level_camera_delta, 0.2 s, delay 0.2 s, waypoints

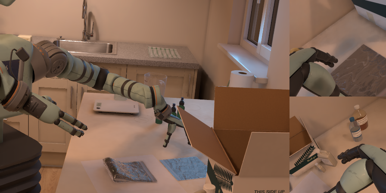R -144 343 909, 40 45 80, 76 34 -56, 81, tips 13 -10 103, 18 89 104, 3 90 105. L 171 627 1465, 8 99 -13, -95 3 -33, 81, tips 13 10 103, 18 -89 104, 3 -89 105. Camera 717, 2 30 95, 100 -8 0

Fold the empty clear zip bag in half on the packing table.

R500500500500500500500 L512515489513495509500
